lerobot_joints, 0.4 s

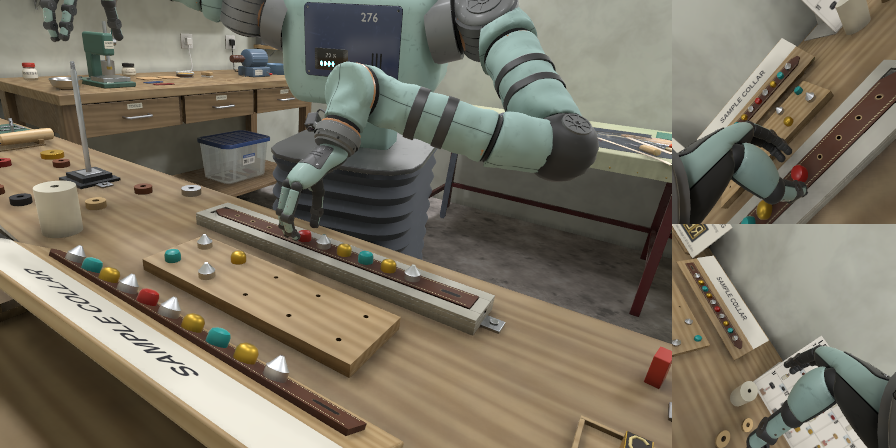R joints 90 98 -60 131 -123 87 -145, 441 -277 276, 0 0 -100, 100 0 0, 81, tips 13 -10 103, 18 89 104, 3 90 105. L joints 54 39 -57 124 62 -108 101, 435 56 45, 0 0 -100, -97 26 0, 37, tips 13 -15 105, 20 -64 106, 5 -64 106. Torso joints 228. Camera 981 290 299, -87 -30 -39, -34 94 6
{"right_j1.pos": 89.8, "right_j2.pos": 98.0, "right_j3.pos": -60.1, "right_j4.pos": 131.1, "right_j5.pos": -123.2, "right_j6.pos": 87.0, "right_j7.pos": -145.3, "right_grip.pos": 100, "right_thumb_x.pos": 12.6, "right_thumb_y.pos": -10.3, "right_thumb_z.pos": 103.3, "right_index_x.pos": 17.8, "right_index_y.pos": 89.0, "right_index_z.pos": 104.3, "right_middle_x.pos": 3.4, "right_middle_y.pos": 89.6, "right_middle_z.pos": 105.3, "left_j1.pos": 54.2, "left_j2.pos": 39.4, "left_j3.pos": -57.4, "left_j4.pos": 124.2, "left_j5.pos": 61.7, "left_j6.pos": -108.0, "left_j7.pos": 100.9, "left_grip.pos": 46, "left_thumb_x.pos": 12.5, "left_thumb_y.pos": -14.5, "left_thumb_z.pos": 104.9, "left_index_x.pos": 20.0, "left_index_y.pos": -63.7, "left_index_z.pos": 105.6, "left_middle_x.pos": 5.2, "left_middle_y.pos": -64.0, "left_middle_z.pos": 105.8, "t1.pos": 228.0}

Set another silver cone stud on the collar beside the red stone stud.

{"right_j1.pos": 89.9, "right_j2.pos": 98.1, "right_j3.pos": -60.1, "right_j4.pos": 131.1, "right_j5.pos": -123.1, "right_j6.pos": 87.1, "right_j7.pos": -145.4, "right_grip.pos": 100, "right_thumb_x.pos": 12.6, "right_thumb_y.pos": -10.3, "right_thumb_z.pos": 103.3, "right_index_x.pos": 17.8, "right_index_y.pos": 89.0, "right_index_z.pos": 104.3, "right_middle_x.pos": 3.4, "right_middle_y.pos": 89.6, "right_middle_z.pos": 105.3, "left_j1.pos": 61.9, "left_j2.pos": 33.6, "left_j3.pos": -56.3, "left_j4.pos": 109.4, "left_j5.pos": 63.4, "left_j6.pos": -102.1, "left_j7.pos": 93.4, "left_grip.pos": 46, "left_thumb_x.pos": 12.3, "left_thumb_y.pos": -13.8, "left_thumb_z.pos": 104.9, "left_index_x.pos": 19.9, "left_index_y.pos": -64.0, "left_index_z.pos": 105.5, "left_middle_x.pos": 5.2, "left_middle_y.pos": -64.3, "left_middle_z.pos": 105.8, "t1.pos": 227.6}
